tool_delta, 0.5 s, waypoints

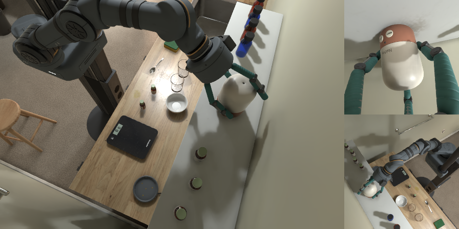R 221 483 268, 70 65 -29, 3 39 92, 105. Camera 959, 3 91 41, 100 -3 0

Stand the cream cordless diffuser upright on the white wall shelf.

R501500499500500500523
